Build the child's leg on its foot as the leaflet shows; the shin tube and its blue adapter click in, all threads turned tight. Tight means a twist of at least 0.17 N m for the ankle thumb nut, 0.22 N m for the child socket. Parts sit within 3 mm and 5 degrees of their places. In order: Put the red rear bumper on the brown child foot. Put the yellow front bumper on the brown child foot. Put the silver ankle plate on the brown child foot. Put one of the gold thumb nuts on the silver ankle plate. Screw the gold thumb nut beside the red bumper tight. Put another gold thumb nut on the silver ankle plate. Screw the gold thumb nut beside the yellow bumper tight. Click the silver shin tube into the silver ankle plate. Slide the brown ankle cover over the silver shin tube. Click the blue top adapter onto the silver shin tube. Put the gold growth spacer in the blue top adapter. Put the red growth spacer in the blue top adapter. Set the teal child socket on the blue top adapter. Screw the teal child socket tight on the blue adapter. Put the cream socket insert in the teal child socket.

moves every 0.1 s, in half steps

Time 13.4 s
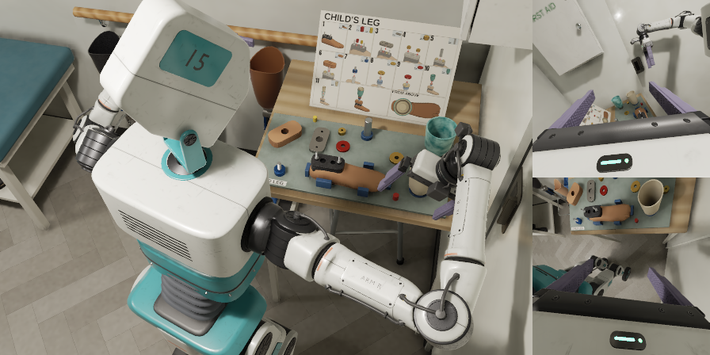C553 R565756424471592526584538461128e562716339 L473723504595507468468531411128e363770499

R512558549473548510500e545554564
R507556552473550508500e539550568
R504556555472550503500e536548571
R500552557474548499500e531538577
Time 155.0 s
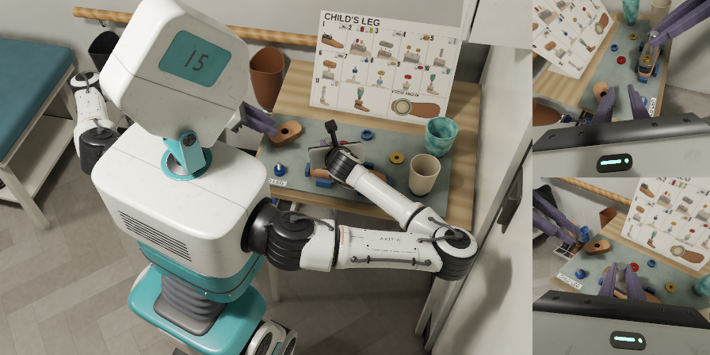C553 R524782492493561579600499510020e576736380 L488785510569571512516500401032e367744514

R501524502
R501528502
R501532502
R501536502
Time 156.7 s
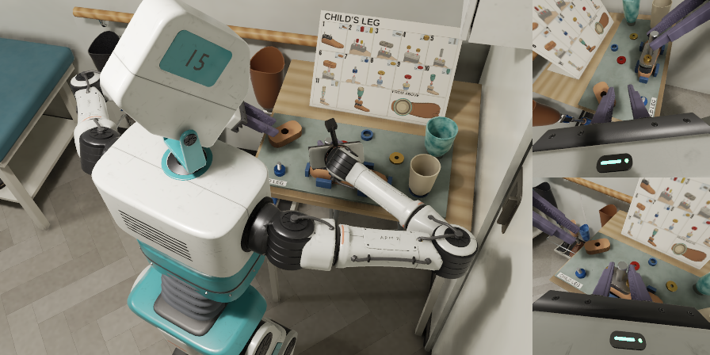C553 R524783492493563577600500509032e576737381 L488785510569571512516500401032e367744514

R501500502499500498500
hold
hold
hold
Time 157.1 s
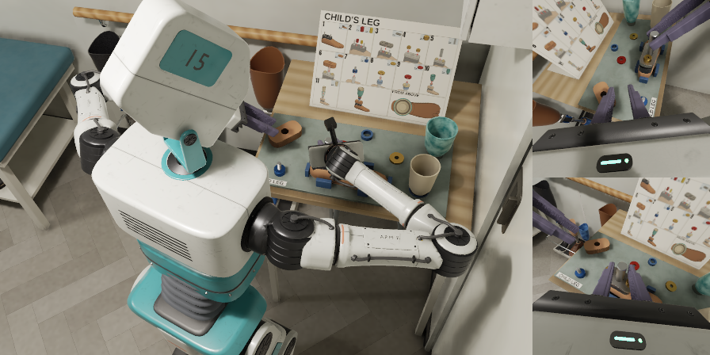C553 R524783492494564577600499509032e576737381 L488785510569571512516500401032e367744514

R500468500 L512516526502488499536
R504438502500502500500 L522532553500474497500
R528434507497514500500 L528550567500468497500
R556442511496526501500 L529562568500464497500
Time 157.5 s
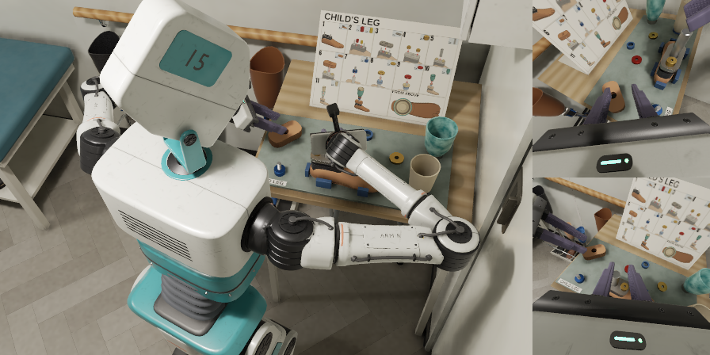C553 R529771493499565576600499502032e576733383 L493794521567570525535500406059e372749514

R576458515494532502500e503476510 L524562559502466496500
R588474517494534502500e503482508 L518552547503472498500
R592484516496534501500e500488513 L509538528502480499500
R595492516496536501500e501490514 L505526514502488499500
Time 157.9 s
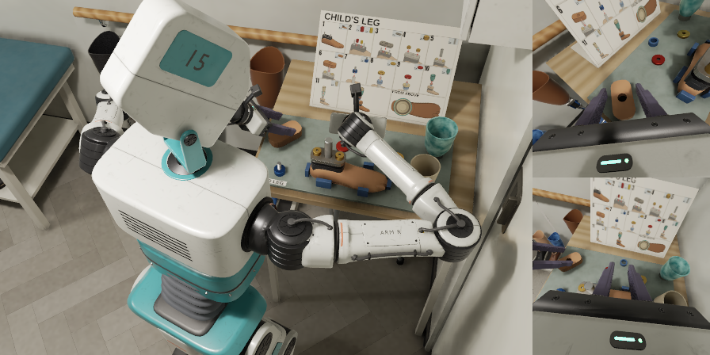C553 R548766496517568571597500476032e576729385 L496804530562569537551500414068e379758513

R594500515496536501500 L502514506
R590506513496532501500 L501510502
R573512510496526501500
R553516508497520500500
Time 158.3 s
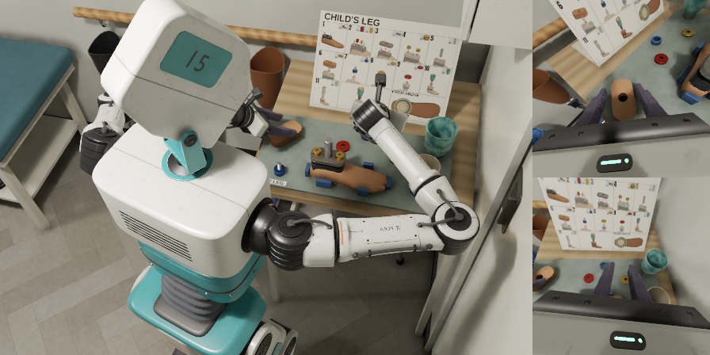C553 R566767499531571563589500455032e576728388 L496806531562568539552501415068e380760512

R531518504499514498500
R514516502499510498500
R506510501
R503506500500502500500
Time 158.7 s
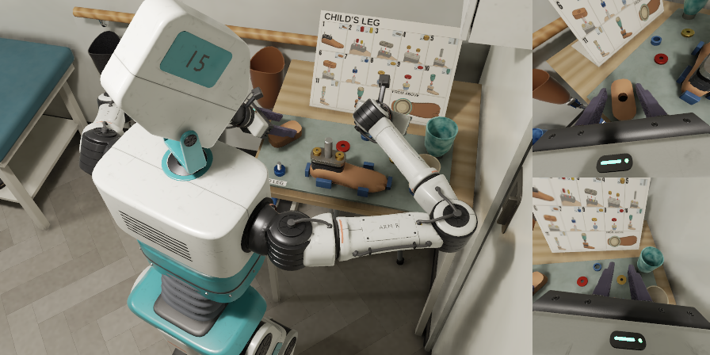C553 R569770500536571561587499450032e576729391 L496806530562568538552501415068e380760512

hold
hold
hold
L499522498e498500497
L499540498
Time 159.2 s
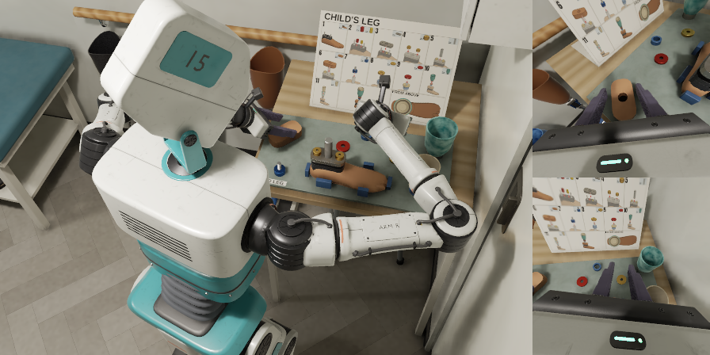C553 R569770500536571561586499450032e576729391 L496807530562568538552500415068e380760512

L499538498
R500502500 L499526498
L500512500
hold
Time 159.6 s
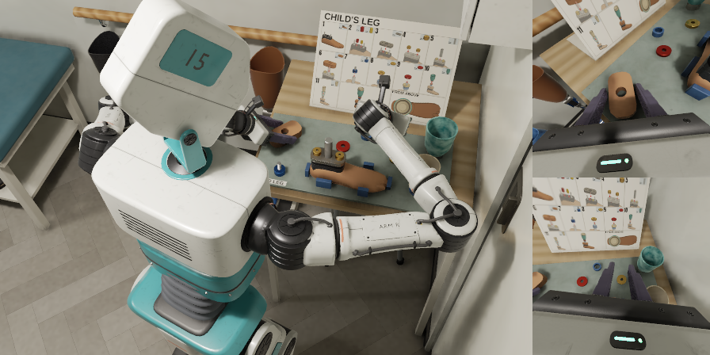C553 R569771500536571561586499450032e576729391 L496813530562568538552501415068e380762510

hold
L500500500500500500483
hold
hold
hold
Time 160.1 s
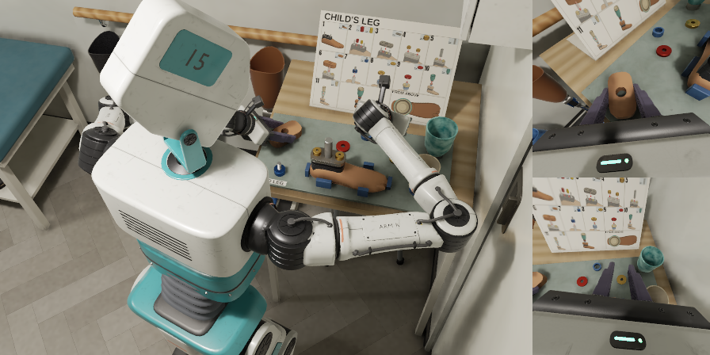C553 R569771500536571561586499450032e576729391 L496813530562568539552501415056e380762510

hold
hold
L500500500500500500494
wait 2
L502466496500510500500
L506430491500520500500
L514410482498528501500
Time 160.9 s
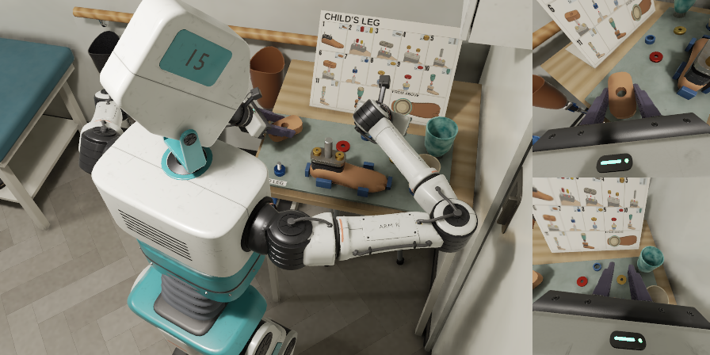C553 R569771500536571561586499450032e576729391 L497806529565568534546501411056e378758512

L523402470498534501500
L533404458500538500500e511440524
L541412444499538498500e524446522
L547422437499536498500
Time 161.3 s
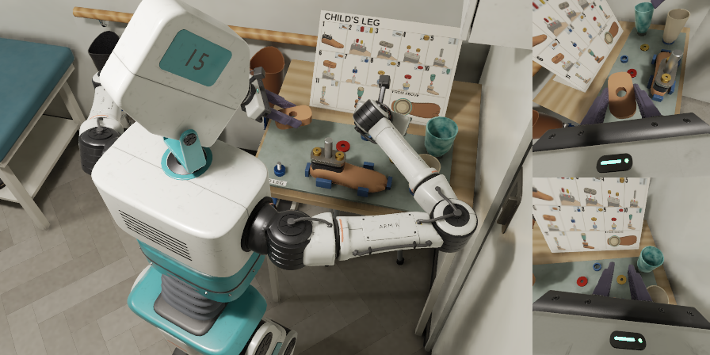C553 R569771500536571561586499450032e576729391 L505783519572568512517500401056e381745518

L553430430500536500500
L557442422500538500500
L560454417498538501500
L563466415500536500500
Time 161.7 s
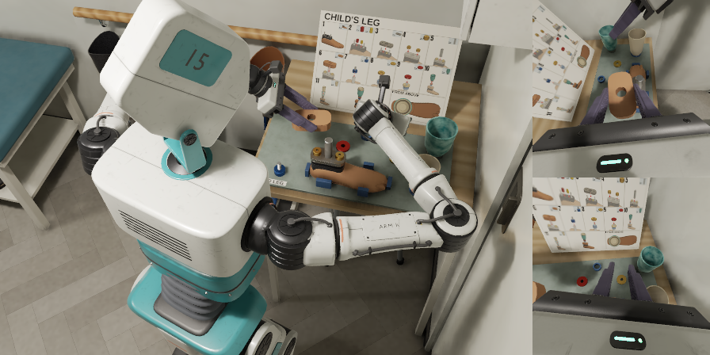C553 R569771500536571561586499450032e576729391 L516772504572569494492500400056e394739520

L562482416499534498500
L545510436499528498500
L527532462499520498500
L512534483
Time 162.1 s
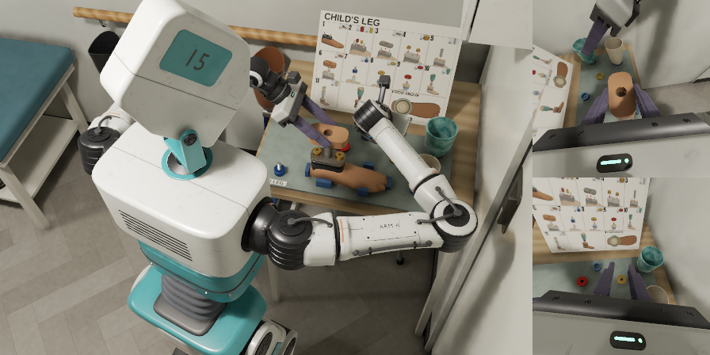C553 R569771500536571561586499450032e576729391 L527774489569568478470499405056e407741519

L502524496
L499516498
L500510500
L500506500
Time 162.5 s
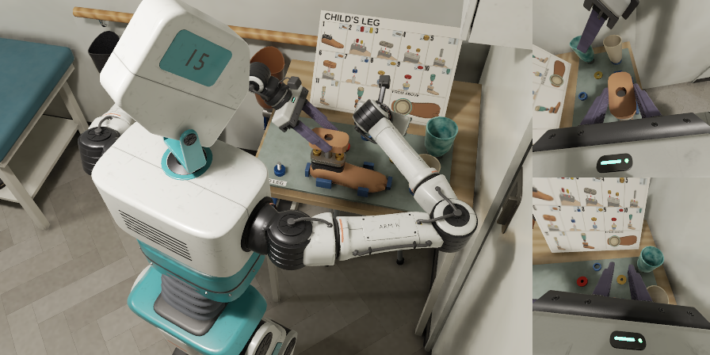C553 R569770500536571561586499450032e576729391 L527777489570568478470499405056e407743518

hold
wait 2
L500504500
L501508502
L501510502
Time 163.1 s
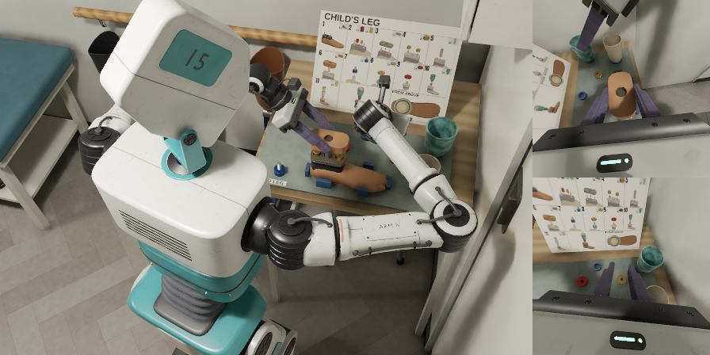C553 R569771500536571561586499450032e576729391 L527778489570568478470500405056e407744518

L500510500
L499510498
L498510501
L498510501
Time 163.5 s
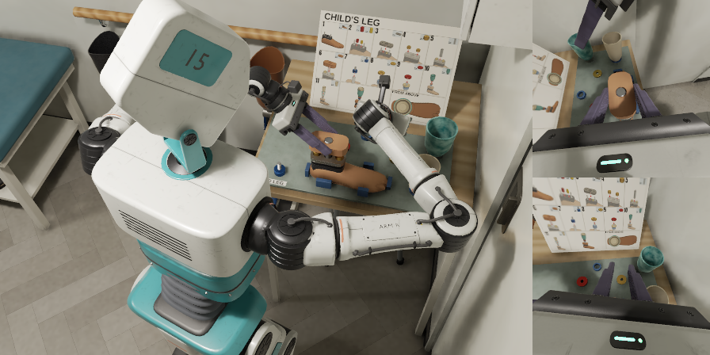C553 R569771500536571561586499450032e576729391 L527781489570568478470499405056e407745518

L500510500
L500510500
L500510500
L500510500
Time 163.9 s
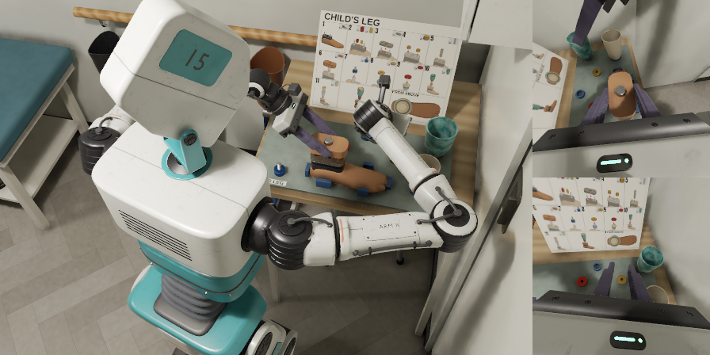C553 R569771500536571561586499450032e576729391 L527783489570568478470500405056e406746518

L500512500
L500512500
L500510500
L500510500
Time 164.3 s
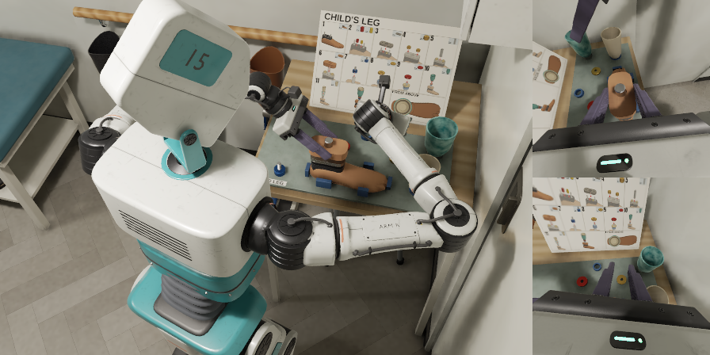C553 R569771500536571561586499450032e576729391 L527785489570568478470499405056e406748517

L500510500
L500510500
L500510500
L500510500
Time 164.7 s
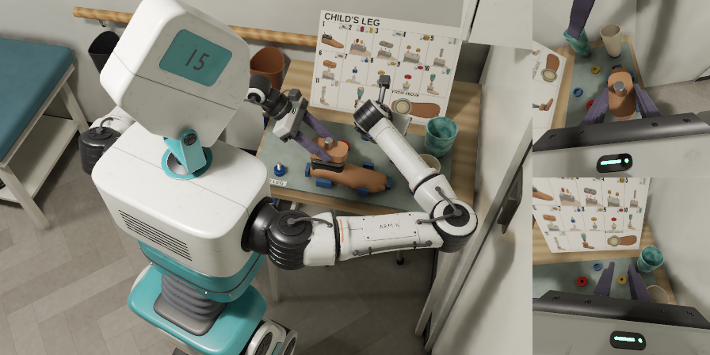C553 R569771500536571561586499450032e576729391 L527787489570568478470499405056e406749517

L500510500
L500510500
L500510500
L500510500e501496502
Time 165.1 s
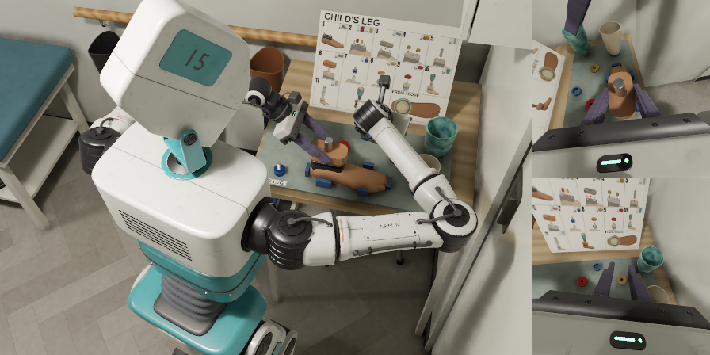C553 R569771500536571561586499450032e576729391 L527790489570568478470500405056e406750517

L500510500
L500510500
L500510500
hold
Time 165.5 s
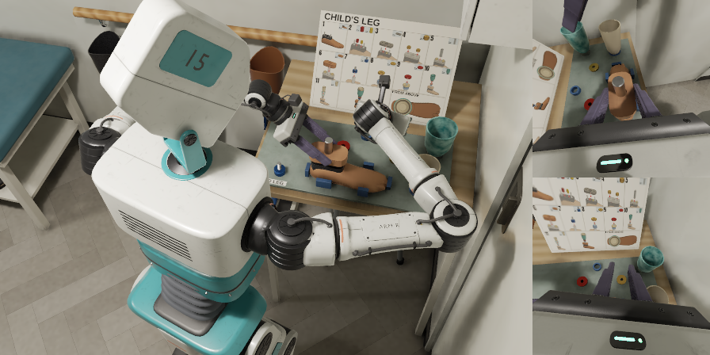C553 R569770500536571561586499450032e576729391 L527792489570568478470500405056e406750517

hold
hold
L500500500500500500500
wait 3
L500502500500500500512
L500504500
L500504500501500502500
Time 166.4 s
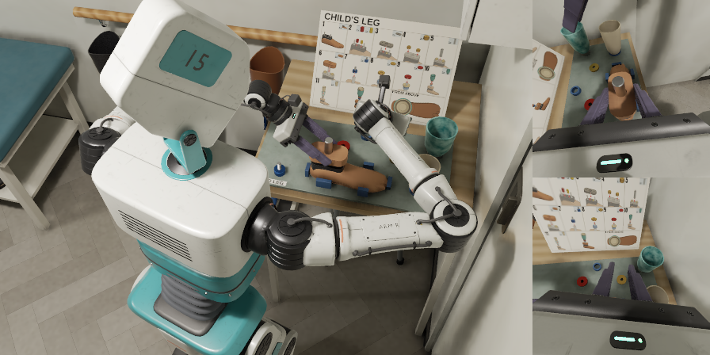C553 R569770500536571561586499450032e576729391 L527792489570568478470500405062e406750517

hold
hold
L500500500
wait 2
L498468501
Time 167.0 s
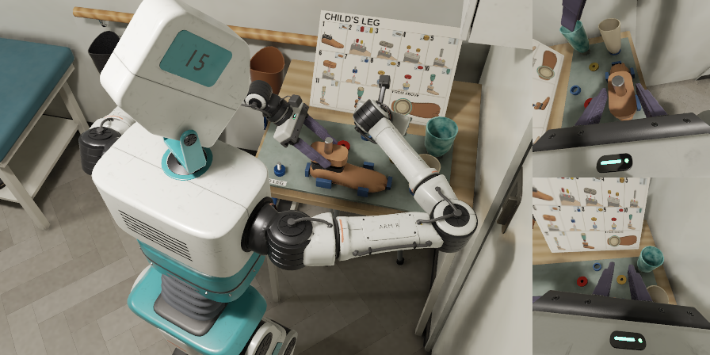C553 R569771500536571561586499450032e576729391 L527792489570568478470500405068e406750517

L491440502498496501500
L456448508500486503500
L418476514501478504460
L402504516501474504460
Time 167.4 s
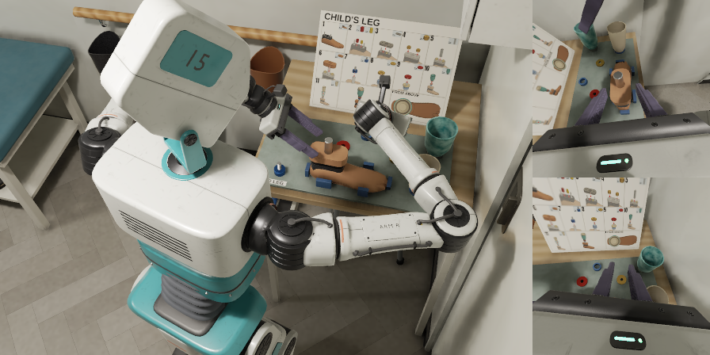C553 R569771500536571561586499450032e576729391 L514783491570570487482500402068e397745519

L402526516501474504460
L408544514499474506500
L416556515499474506462
L438558511499480506500
